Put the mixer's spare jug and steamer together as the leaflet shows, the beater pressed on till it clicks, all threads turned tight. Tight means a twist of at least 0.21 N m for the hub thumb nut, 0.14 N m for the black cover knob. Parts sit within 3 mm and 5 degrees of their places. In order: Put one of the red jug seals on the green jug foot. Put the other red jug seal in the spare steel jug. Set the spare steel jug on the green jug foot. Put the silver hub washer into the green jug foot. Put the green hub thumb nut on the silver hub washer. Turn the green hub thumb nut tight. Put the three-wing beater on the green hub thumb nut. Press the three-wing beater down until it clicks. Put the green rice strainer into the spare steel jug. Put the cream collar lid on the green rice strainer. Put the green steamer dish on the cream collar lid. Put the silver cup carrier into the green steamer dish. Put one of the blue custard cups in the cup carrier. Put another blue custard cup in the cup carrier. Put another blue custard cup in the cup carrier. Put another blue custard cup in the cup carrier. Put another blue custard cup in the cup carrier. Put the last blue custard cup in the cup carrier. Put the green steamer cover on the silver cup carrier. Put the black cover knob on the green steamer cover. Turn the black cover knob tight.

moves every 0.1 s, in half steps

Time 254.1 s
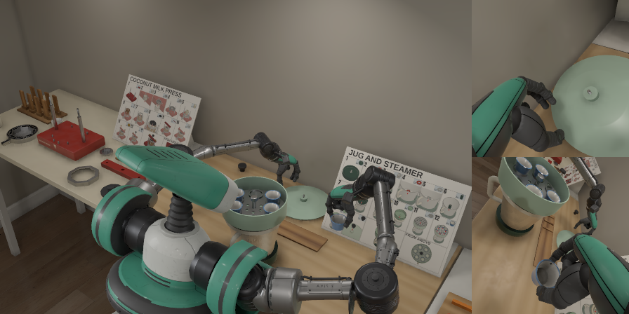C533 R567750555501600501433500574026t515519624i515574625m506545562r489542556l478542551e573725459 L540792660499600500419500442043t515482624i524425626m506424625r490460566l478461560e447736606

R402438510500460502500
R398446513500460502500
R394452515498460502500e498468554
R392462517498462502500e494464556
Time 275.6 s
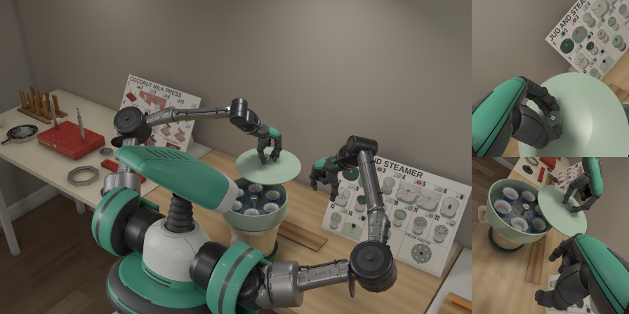C533 R557731560501600499439501579035t515512625i515581626m506544574r490540566l479539560e572715467 L519733606501600500420501441020t515475624i525440626m506439625r490457556l478459551e414699603

L434504403500500502500e451488491
L439514407e461492492
L453520427e473494493
L469518450
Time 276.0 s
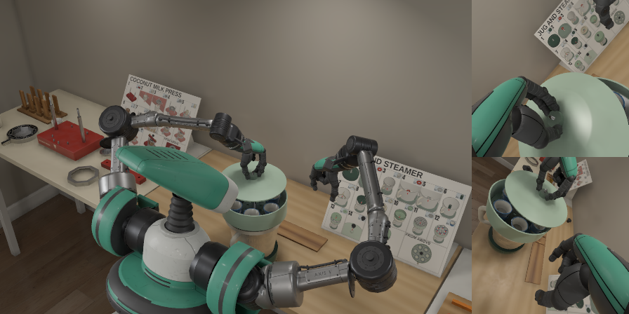C533 R557731560501600499439501579035t515512625i515581626m506544574r490540566l479539560e572715467 L507735588501600501420501440020t515475624i525440626m506439625r490457556l478459551e406697601

L485514474
hold
hold
hold
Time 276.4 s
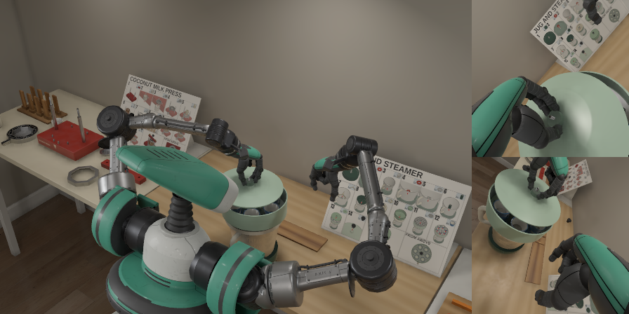C533 R557732560501600499439501579035t515512625i515581626m506544574r490540566l479539560e572715467 L505737585501600500420501441020t515475624i525440626m506439625r490457556l478459551e405697601

L507498489498500500500t504477493i497513495m500509496
L514500481496500498500
L516506478
L514510483498500498500
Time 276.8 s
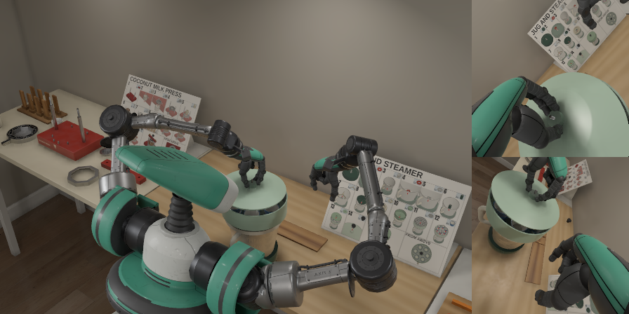C533 R557731560501600499439501579035t515512625i515581626m506544574r490540566l479539560e572715467 L507738582501600498420500441020t515475624i525440626m507439625r490457556l478459551e407697600

L509514489
L502518496
L498518500
L498514500t503482495i497510496m499507497
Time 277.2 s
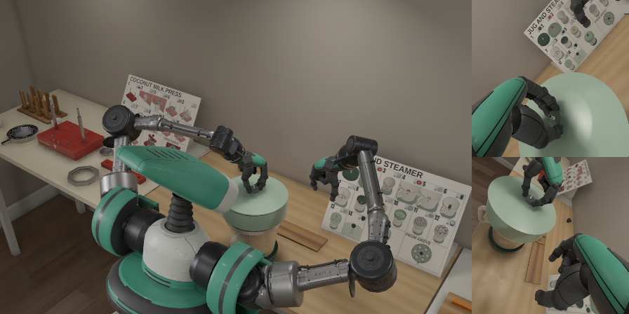C533 R557731560501600499439501579035t515512625i515581626m506544574r490540566l479539560e572715467 L508742581502600498420500441020t515475624i525440626m507439625r490457556l478459551e409697601

L500506500t501494499i499503499m500502499
Lt500501500i500499500m500499500
Lt500501500m500499500
Lt500501500i500498500m500498500
Lt500502500i500498500m500498500
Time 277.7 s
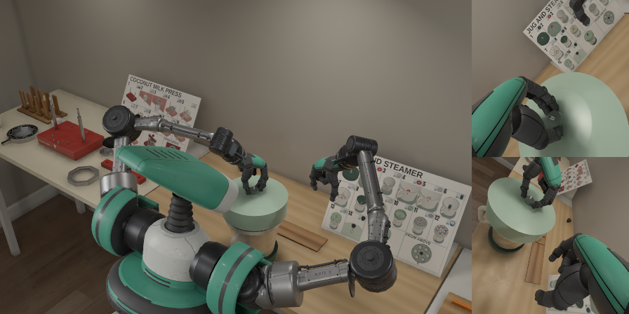C533 R557731560501600499439501579035t515512625i515581626m506544574r490540566l479539560e572715467 L508743581502600498420501441025t515477625i524438626m506437625r490457556l478459551e409698601

Lt500505500i500493500m500493500r500501501l500501501
Lt500506500i500490500m500491500r500501502l501502503
Lt500503500r500502506l501502505
Lt500499500i499496500m500496500r500501504
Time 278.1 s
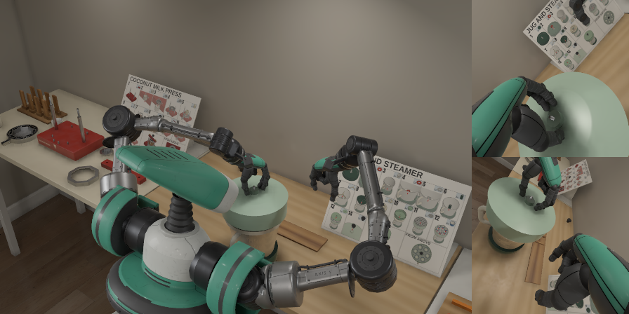C533 R557731560501600499439501579035t515512625i515581626m506544574r490540566l479539560e572715467 L508743581502600498420500441039t515482625i524428626m506428625r490459560l479461555e409698601

Lt500497500
Lr500502503l500499503
Lr500502503
Lr500501503l500500503
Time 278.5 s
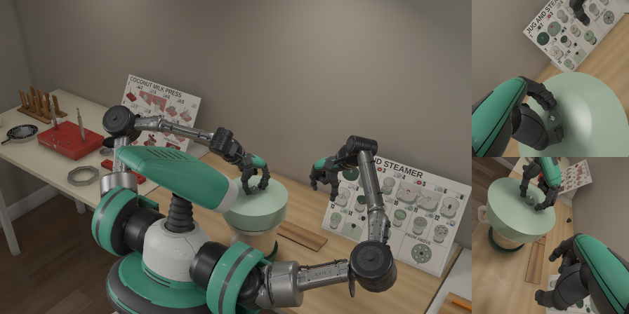C533 R557731560501600499439501579035t515512625i515581626m506544574r490540566l479539560e572715467 L508743581502600498420500441037t515479625i524428626m506427625r490461564l478460558e409698601

hold
L500496500r500499501
L500480500r500499501
L498462500t500502500i500497500m500498500e495488491
L497458510t500506500i500493500m500494500e491490493
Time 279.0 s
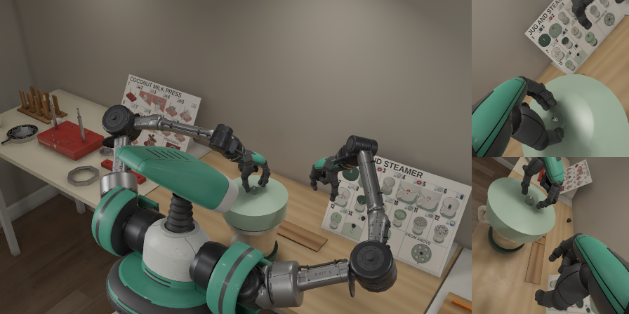C533 R557732560501600499439501579035t515512625i515581626m506544574r490540566l479539560e572715467 L508739581502600498420501441038t515480625i524427626m506427625r490460566l478461559e408696601

L494470521m500494500e486500499
L487488551e473516509
L480502578e462528514
L476512598500496500500e458534516
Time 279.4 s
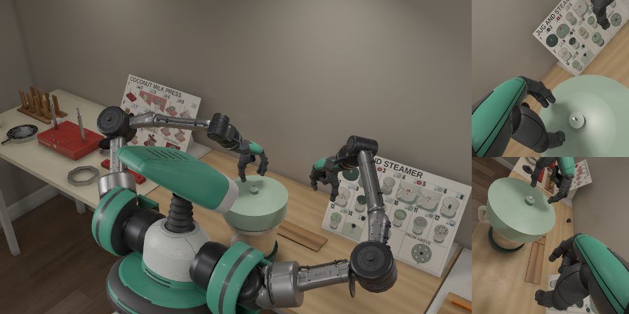C533 R557731560501600499439501579035t515512625i515581626m506544574r490540566l479539560e571715467 L506735590502600498420501441050t515485625i524421626m506421625r490460566l478461559e404699602

L473522602500492500500e460538516
L473524604500490500500e465536512
L475528604500488500500e469534511
L475532604502488500500e475534509
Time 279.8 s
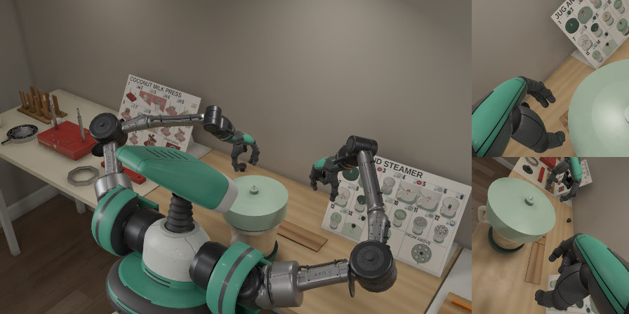C533 R557732560501600499439501579035t515512625i515581626m506544574r490540566l479539560e572715467 L500741612502600498424500435050t515485625i524421626m506421625r490460566l478461559e396706604

L477536602502486500500e481528508
L479542600502486500500e489528509
L481544601502486500500e493522507
L482550597502486502500
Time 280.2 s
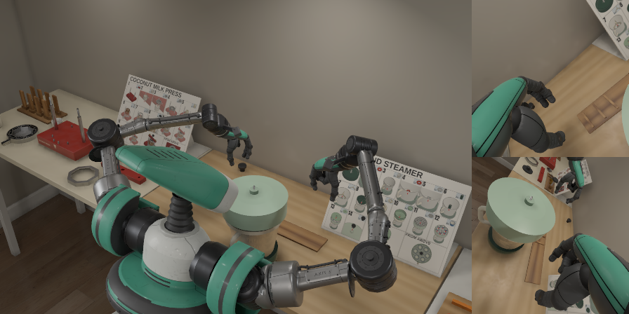C533 R557731560501600499439501579035t515512625i515581626m506544574r490540566l479539560e572715467 L495749633502600498430500429050t515485625i524421626m506421625r490460566l478461559e393712606

L484554595502484502500
L486560593502484500500
L490562591502484500500
L491564590502484500500
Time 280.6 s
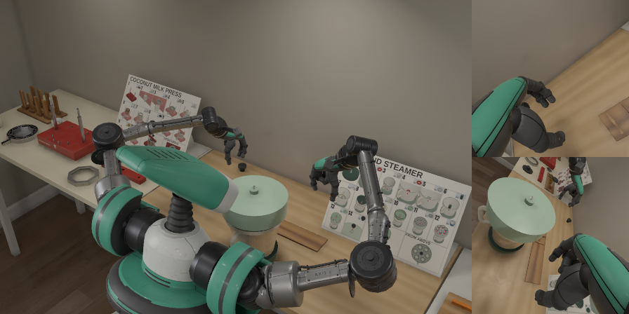C533 R557731560501600499439501579035t515512625i515581626m506544574r490540566l479539560e572715467 L492761652501600499438499421050t515485625i524421626m506421625r490460566l478461559e395717608

L493566588502486500500
L495570586502486500500e529520511
L495572584502486500500e539520512
L495572582502488500500e543522513
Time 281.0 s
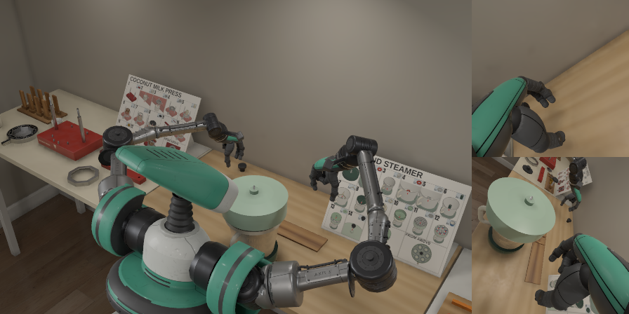C533 R557731560501600499439501579035t515512625i515581626m506544574r490540566l479539560e572715467 L490776670500600499447499415050t515485625i524421626m506421625r490460566l478461559e401722611

L495572582500490500500
L495570582500490498500
L496568576
L498556558
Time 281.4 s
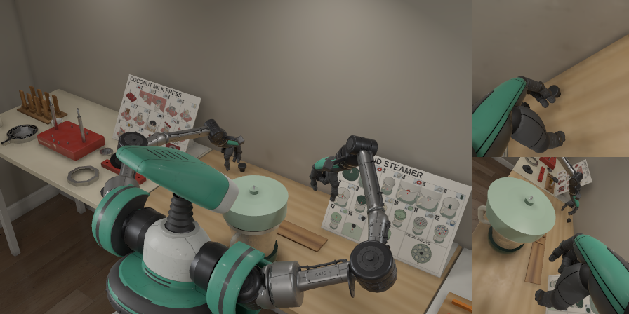C533 R557731560501600499439501579035t515512625i515581626m506544574r490540566l479539560e572716467 L488791687499600498452498412050t515485625i524421626m506421625r490460566l478461559e411729613

L500542536
L502520516
L504506504
L500500500502498500500
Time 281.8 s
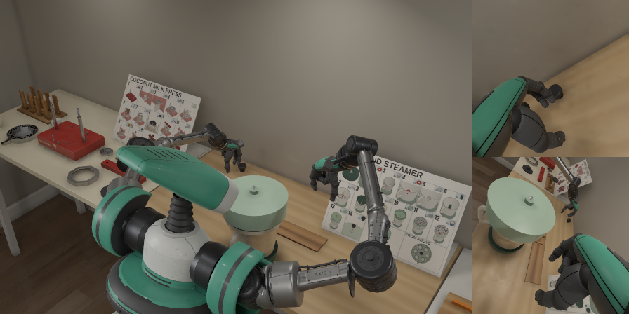C533 R557731560501600499439501579035t515512625i515581626m506544574r490540566l479539560e572716467 L488796692500600499452499412050t515485625i524421626m506421625r490460566l478461559e415733614

hold
L500498500
hold
B505500500
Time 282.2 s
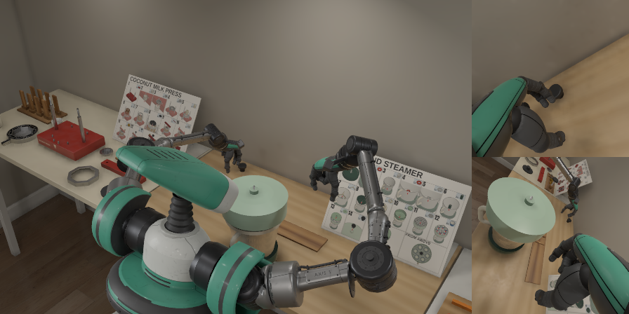C533 R557731560501600499439501579035t515512625i515581626m506544574r490540566l479539560e572716467 L488796692499600500453499412050t515485625i524421626m506421625r490460566l478461559e415733614

B513500500
B521500500
B526500500
B529500500
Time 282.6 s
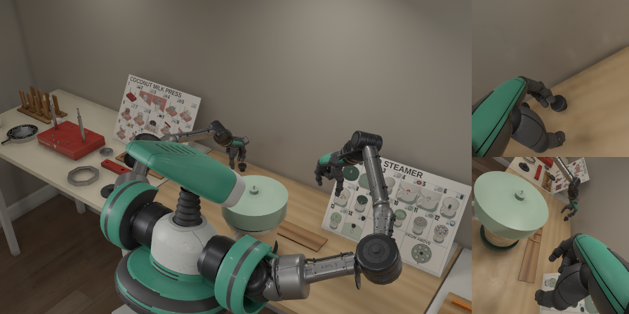C533 R563732568501600499439501579035t515512625i515581626m506544574r490540566l479539560e576716473 L493797700499600500453499412050t515485625i524421626m506421625r490460566l478461559e420733620

B528500500
B523500501
B516500501
hold
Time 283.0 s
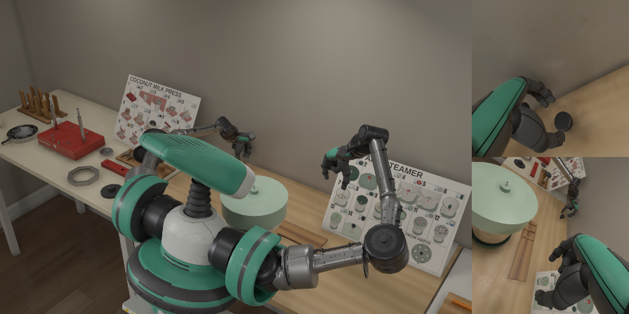C533 R568732575501600499439501579035t515512625i515581626m506544574r490540566l479539560e582716481 L498797707499600499453499412050t515485625i524421626m506421625r490460566l478461559e425733628

hold
hold
hold
hold
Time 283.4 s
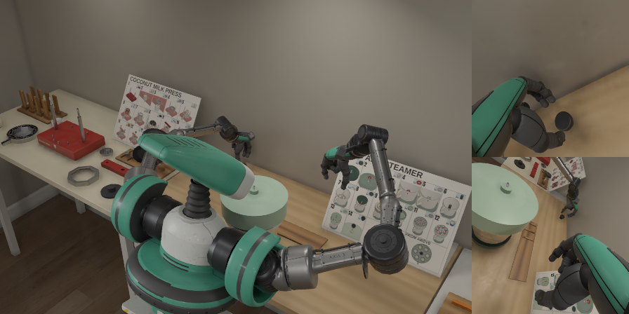C533 R567731574501600499439501579035t515512625i515581626m506544574r490540566l479539560e582716481 L498796706500600500453499412050t515485625i524421626m506421625r490460566l478461559e426733628

hold
hold
hold
L499512494
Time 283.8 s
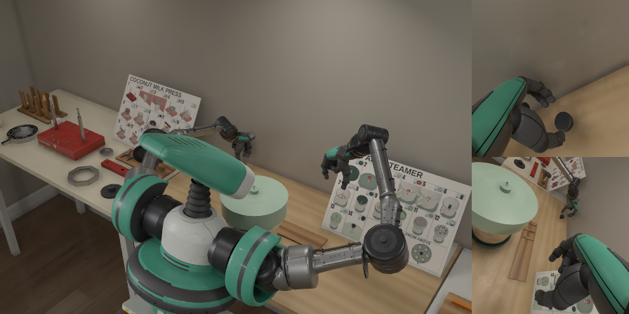C533 R567731574501600499439501579035t515512625i515581626m506544574r490540566l479539560e582716481 L498796706500600500453499412050t515485625i524421626m506421625r490460566l478461559e426733628

L499528490
L499536492
L500528496502500498500
L500516498
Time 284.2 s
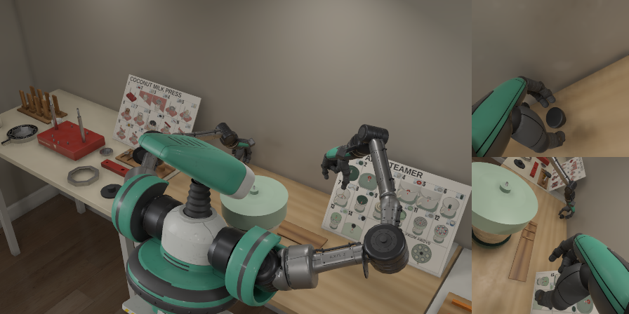C533 R567732574501600499439501579035t515512625i515581626m506544574r490540566l479539560e582716481 L498803705500600500453500412050t515485625i524421626m506421625r490460566l478461559e425735628

hold
L500500500
Lt500495500i500503500m500503500
Lt500493500i500505500m500505500
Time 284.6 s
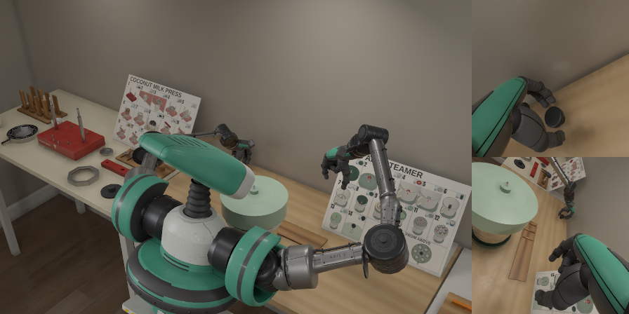C533 R567731574501600499439501579035t515512625i515581626m506544574r490540566l479539560e582716481 L498803705500600500453500412046t515483625i524422626m506422625r490460566l478461559e425736628

Li500506500m500505500
Lt500495500i500506500m500505500
Lt500496500i500506500m500505500
Lt500496500i500506500m500505500
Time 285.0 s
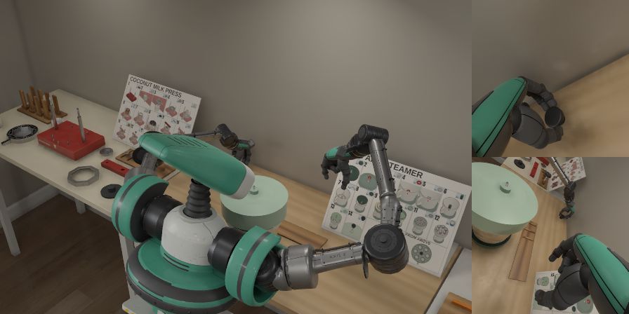C533 R567731574501600499439501579035t515512625i515581626m506544574r490540566l479539560e582716481 L498803705500600500453500412032t515477625i524430626m506429625r490460566l478461559e425736628

Lt500495500i500506500m500505500
Lt500500499i500501500m500505500
Lt501495499i500503499m500502499
Lt501486497i499506498m500504498r500500498l501500498
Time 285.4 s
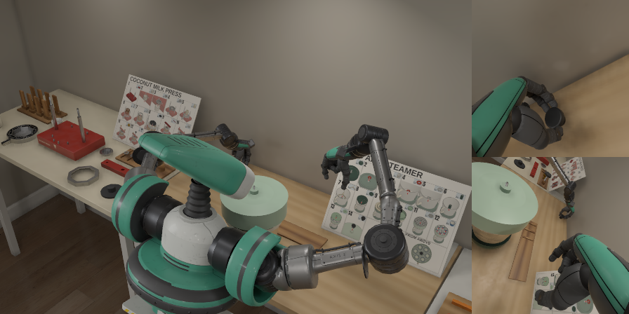C533 R567731574501600499439501579035t515512625i515581626m506544574r490540566l479539560e582716481 L498803705500600500453500412030t515477625i524432626m506432625r490460566l479461559e425736628

Lt501483496i499507498m500505498r500500497
Li499507498m500506498r500500497l501500497
Li499508498m500507498r500500497
Li499509498r500500497l500500498
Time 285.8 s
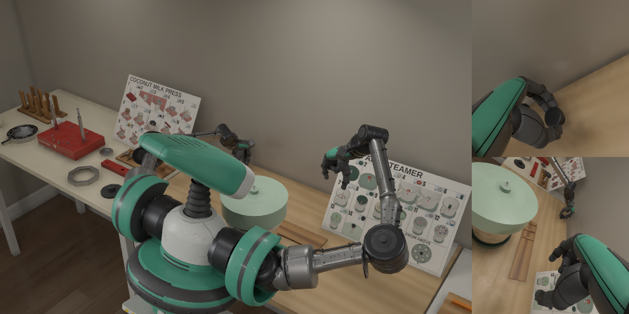C533 R567731574501600499439501579035t515512625i515581626m506544574r490540566l479539560e582716481 L498803705500600500453500412028t515475624i524432625m507431625r490460562l479461556e425736628

Lr500500497l500500498
hold
Lr500499497l500499498
L500496500
L500480498t502484496m499508497l500499498
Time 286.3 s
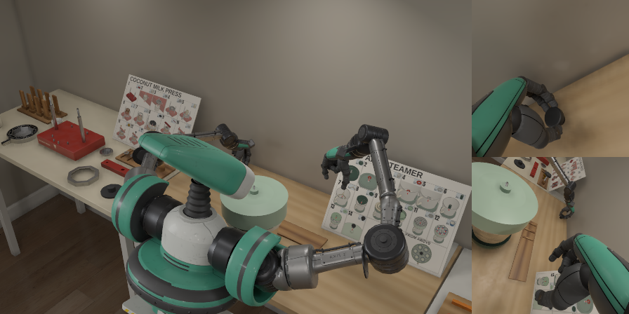C533 R567731574501600499439501579035t515512625i515581626m506544574r490540566l479539560e582716481 L498803705500600500453500412028t515475624i524433626m507432625r490459558l479460553e425736628

L501462492500498500500r499499498l500499498
L503446470500496500500t502483496
L508440445500492500500i498509498r500499499l500499499
L510436425500490500500t502481495i498510497m500508497r500498499e463452492
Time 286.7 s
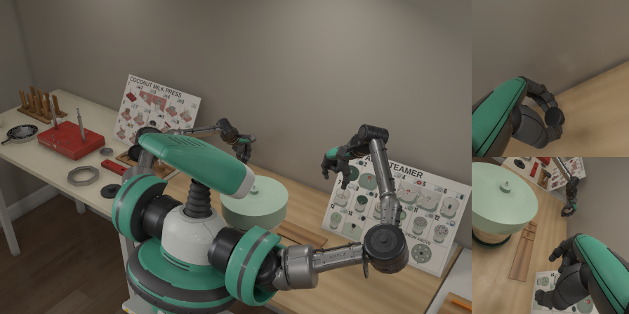C533 R567731575501600499439501579035t515512625i515581626m506544574r490540566l479539560e582716481 L499794699500600501455501410028t515475624i524433626m506432625r490458556l478459551e420731627

L511434413498488502500t502480494i498511497m500509497e471450491
L514434407498486502500
L514438403498484502500i499511497
L514436403498484502500
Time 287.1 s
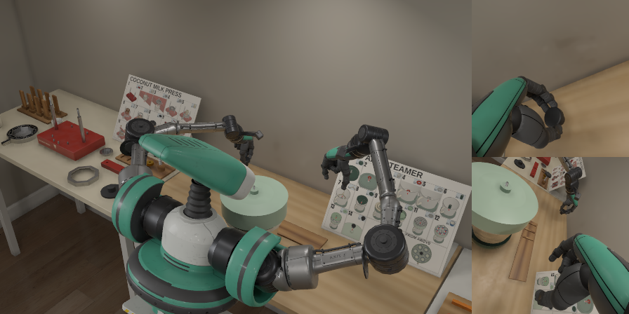C533 R567732574501600499439501579035t515512625i515581626m506544574r490540566l479539560e582716481 L502780681500600501464501407027t515474624i524433625m506432625r490457556l478458551e414722625

L514436403498484502500
L514438403498484502500e505460488
L514438403498484502500e511456487
L514438401500484502500
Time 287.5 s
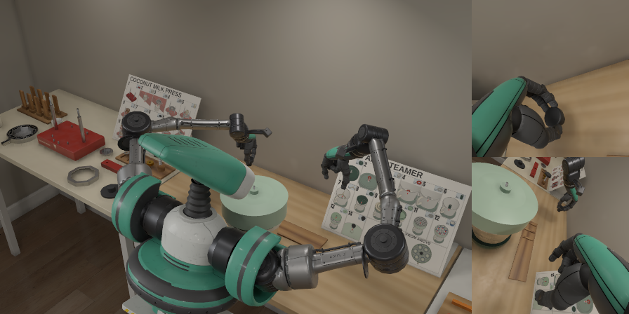C533 R567731574501600499439501579035t515512625i515581626m506544574r490540566l479539560e582715481 L505767661500600500475500403027t515474624i524433625m506432625r490457556l478458551e414714623

L516438401500484502500
L516440403498484502500
L516438403498482502500
L514438401498482502500e539454478
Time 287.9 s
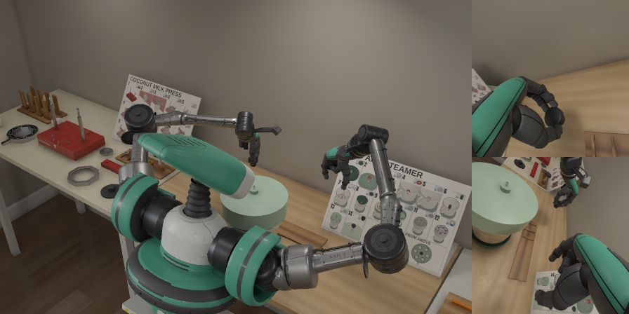C533 R567732574501600499439501579035t515512625i515581626m506544574r490540566l479539560e582715481 L509755642500600501487501401027t515474624i524433625m506432625r490457556l478458551e420706620

L514438401498484502500e541450472
L514438401498484502500
L516438401500484500500
L516438403500486500500
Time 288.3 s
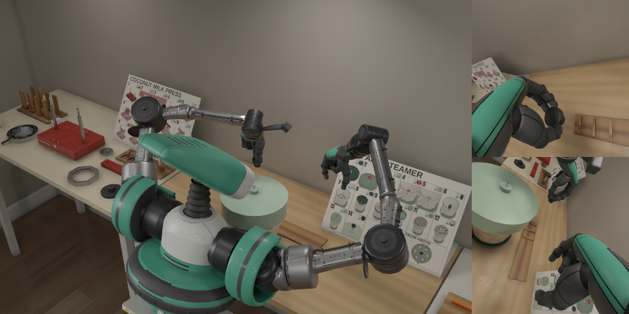C533 R567731574501600499439501579035t515512625i515581626m506544574r490540566l479539560e582716481 L512742622501600501499501400027t515474624i524433625m506432625r490457556l478458551e428696615

L516438403498486502500
L514440403498486502500e549456453
L514446407498488502500e545458450
L512460423498492502500
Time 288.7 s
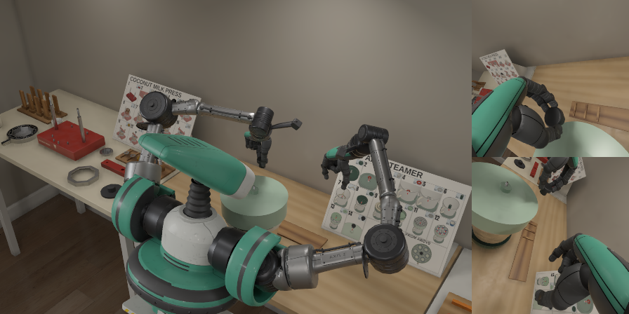C533 R567731574501600499439501579035t515512625i515581626m506544574r490540566l479539560e582716481 L516730603500600501509501400027t515474624i524433625m506432625r490457556l478458551e438688606

L508476445498494500500
L503490470
hold
hold
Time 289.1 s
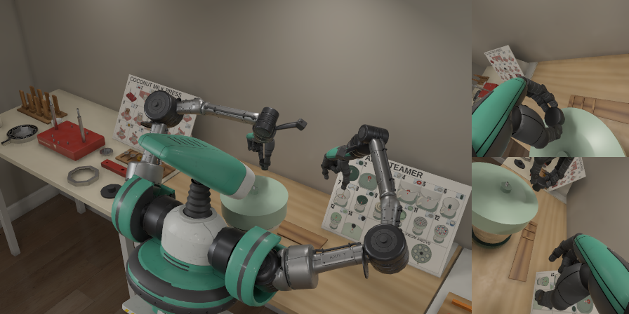C533 R567731574501600499439501579035t515512625i515581626m506544574r490540566l479539560e582716481 L517727595500600500512500401027t515474624i524433625m506432625r490457556l478458551e441685602

hold
B499500500
B490500500
B476499499
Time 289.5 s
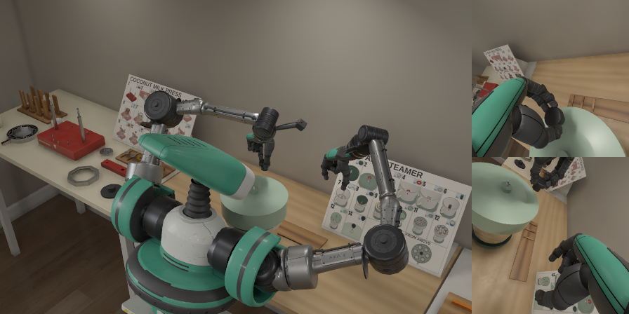C533 R567732574500600499439501579035t515512625i515581626m506544574r490540566l479539560e581716480 L516728594500600499511499401027t515474624i524433625m506432625r490457556l478458551e440686601

B463499499
B459499499
L493494491502500500500 B466499499
B482499499
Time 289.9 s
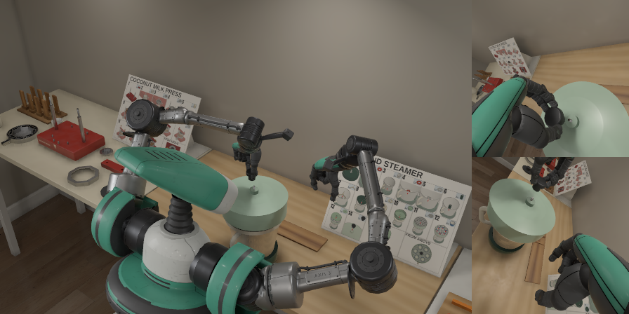C533 R556730558501600500439501579035t515512625i515581626m506544574r490540566l479539560e573715467 L506726579501600501511501401027t515474624i524433625m506432625r490457556l478458551e432685589

L511508513
hold
hold
L495494493
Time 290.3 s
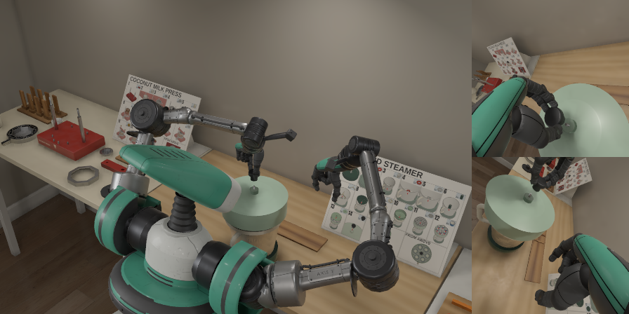C533 R558732561500600499439501579035t515512625i515581626m506544574r490540566l479539560e572716466 L508728581500600500511500401027t515474624i524433625m506432625r490457556l478458551e432686588

hold
hold
hold
hold
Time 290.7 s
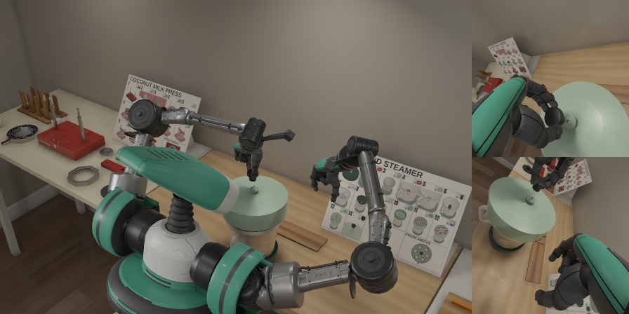C533 R558732560501600499439501579035t515512625i515581626m506544574r490540566l479539560e572716466 L507727581500600500511500401027t515474624i524433625m506432625r490457556l478458551e432686588

hold
hold
L498498496
L500502498e495492491
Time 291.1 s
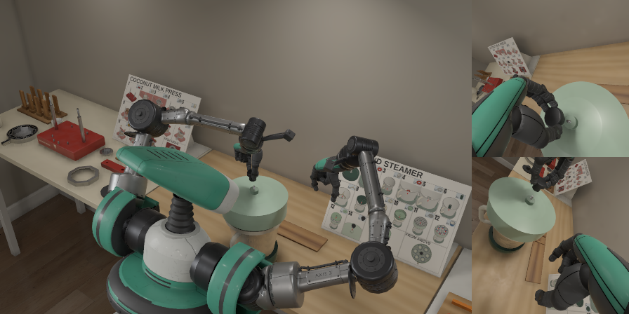C533 R558731559501600499439501579035t515512625i515581626m506544574r490540566l479539560e572716466 L507727580500600500511500401027t515474624i524433625m506432625r490457556l478458551e432686588

L500502498
hold
hold
hold
L500500500
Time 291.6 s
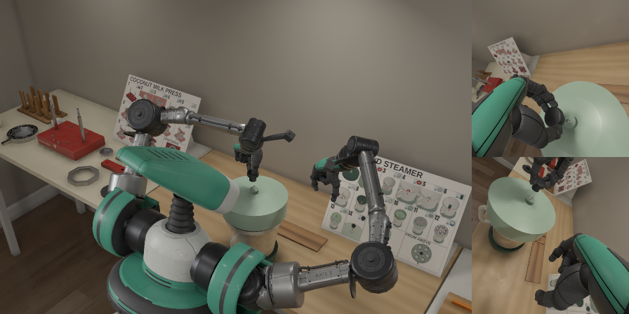C533 R558731560501600499439501579035t515512625i515581626m506544574r490540566l479539560e572716466 L507727580500600500511500401027t515474624i524433625m506432625r490457556l478458551e431684587

L502504500
L502508500
L502512500
L504512500
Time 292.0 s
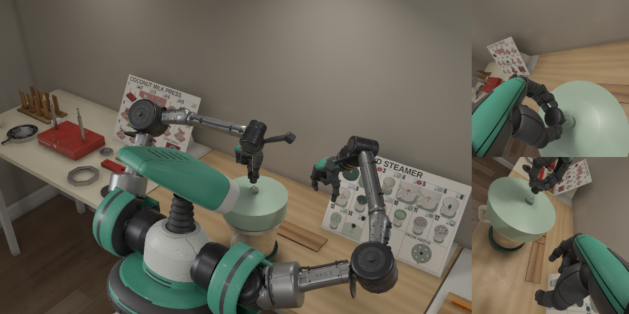C533 R558731560501600499439501579035t515512625i515581626m506544574r490540566l479539560e572716466 L508729580500600500511500401027t515474624i524433625m506432625r490457556l478458551e432685587

L502510500
L502510500
L500510500500500498500
L500512500
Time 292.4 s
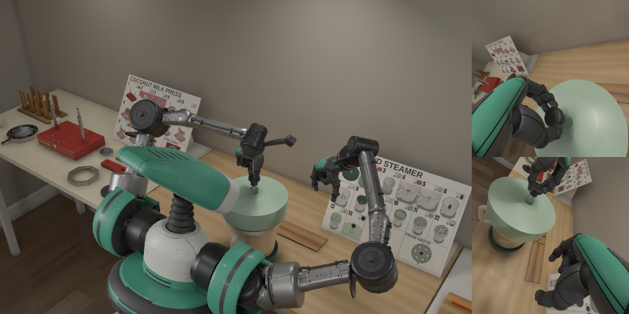C533 R558731560501600499439501579035t515512625i515581626m506544574r490540566l479539560e572716466 L508732580500600500511500401027t515474624i524433625m506432625r490457556l478458551e432686588

L498510500
L500510500
L500512500
L500512500
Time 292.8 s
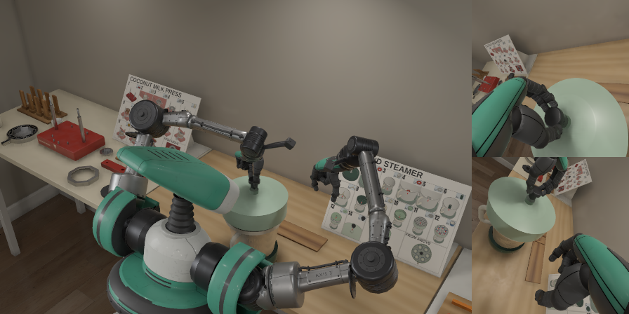C533 R558731560501600499439501579035t515512625i515581626m506544574r490540566l479539560e572716466 L508734580501600500511500401027t515474624i524433625m506432625r490457556l478458551e433686588

L498512500
L498510500
L500500500
L500498500
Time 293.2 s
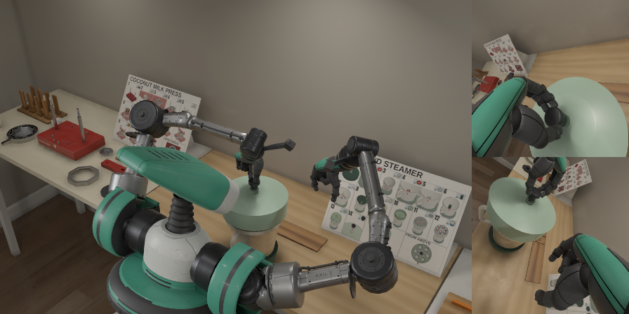C533 R558731559501600499439501579035t515512625i515581626m506544574r490540566l479539560e572716466 L508735580501600500511500401027t515474624i524433625m506432625r490457556l478458551e433687589

hold
hold
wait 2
L498500500500514500500i497512497
L498502500500534500500
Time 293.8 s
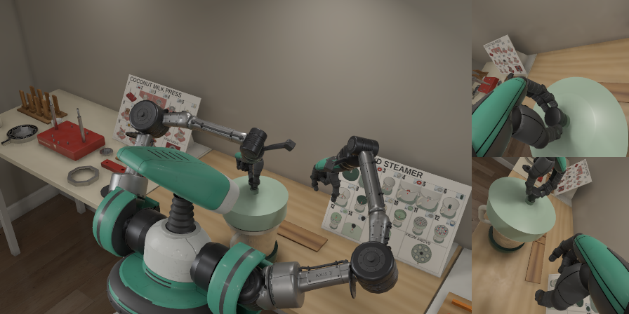C533 R558731560501600499439501579035t515512625i515581626m506544574r490540566l479539560e572716466 L508735580501600500508500400027t515474624i524433625m506432625r490457556l478458551e432687589

L498504500500564500500
L498504500500588500500e435530543
L498504500500602500500
L498504500500604500500
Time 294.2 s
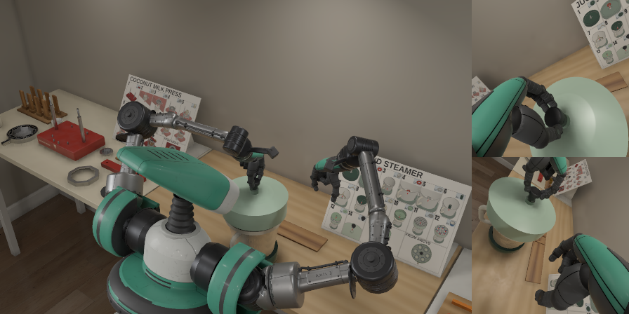C533 R558731559501600499439501579035t515512625i515581626m506544574r490540566l479539560e572716466 L508735580500600500454501411027t515474624i523433626m506432625r490457556l478458551e420693597

L498504500498606500500e435564547
L500504500498606500500
L500504500498606500500
L500504500500606500500e473562529
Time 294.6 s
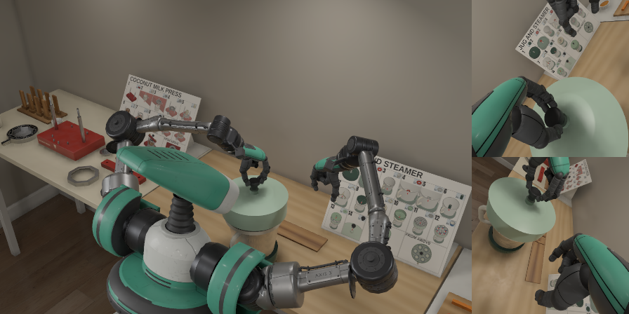C533 R558731560501600499439501579035t515512625i515581626m506544574r490540566l479539560e572716466 L508735580500600500406500466027t515475624i523433626m506432625r490457556l478458551e409706606

L500502500500606500500
L500502500498604500500
L500502502498604500500
L500502502498606500500e553540514
